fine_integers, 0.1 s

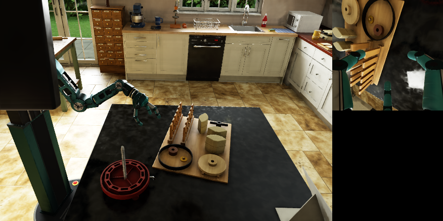R 624 95 187, 45 2 -89, -87 25 -43, 109, tips 0 -66 153, 53 31 153, -52 30 153. Base. Camera 977 -1010 952, -19 83 -53, 97 24 2
62350,9489,18666,-16824,21623,-3748,10875,0,-6647,15292,5294,3056,15274,-5233,3021,15266,0,0,0

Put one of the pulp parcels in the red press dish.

67683,13324,17082,-18472,20106,-4793,9054,0,-5847,15292,4294,2456,15274,-4233,2421,15266,15,0,-3
